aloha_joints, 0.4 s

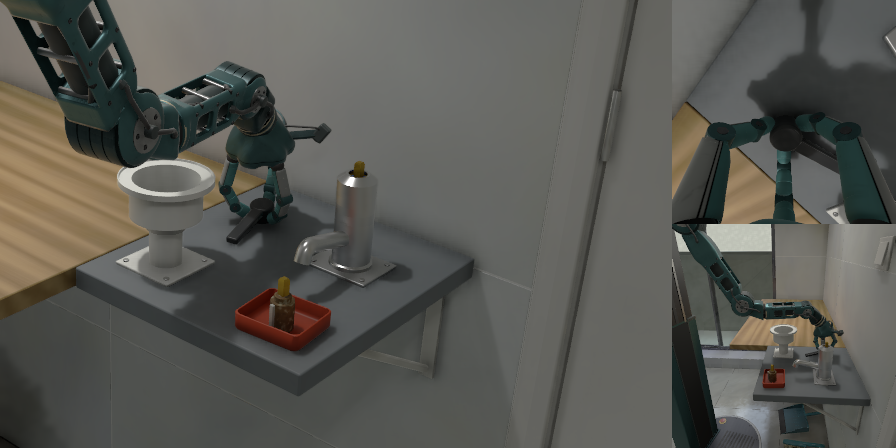R joints -20 22 68 8 -41 168, 576 194 897, 15 6 -99, -87 -46 -17, 30, tips 0 -21 152, 21 12 152, -21 12 151. Torso joints 814. Base. Camera -416 -964 1606, 64 64 -43, 73 -68 8
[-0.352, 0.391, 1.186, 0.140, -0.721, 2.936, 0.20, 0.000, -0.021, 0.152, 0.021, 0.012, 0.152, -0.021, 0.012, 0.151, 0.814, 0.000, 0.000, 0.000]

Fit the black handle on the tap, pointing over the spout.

[-0.349, 0.381, 1.246, 0.136, -0.770, 2.941, 0.10, 0.000, 0.002, 0.139, -0.008, -0.005, 0.134, 0.008, -0.004, 0.134, 0.814, 0.000, 0.000, 0.000]
